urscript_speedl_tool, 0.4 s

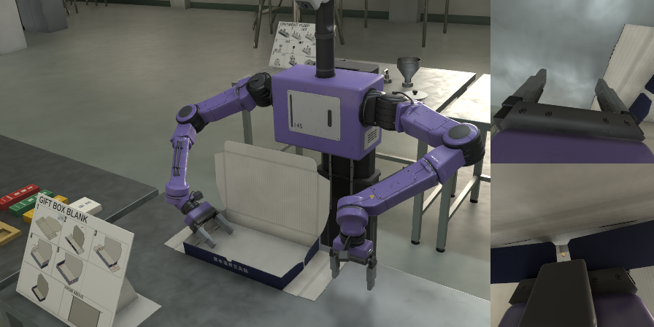R -155 956 1426, 67 56 -49, 59 0 81, 80. L 222 941 1159, 1 100 -2, -81 2 58, 94. Base. Camera 1776, -3 44 90, 100 8 0

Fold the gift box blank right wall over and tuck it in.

speedl(in_tool([0.000, 0.000, 0.000, 0.00, 0.00, 0.00]), a=5) # right
rq_move(38) # right
speedl(in_tool([-0.003, 0.011, 0.057, -0.02, -0.01, -0.02]), a=5) # left
rq_move(0) # left
set_base([0.000, 0.000, 0.000])
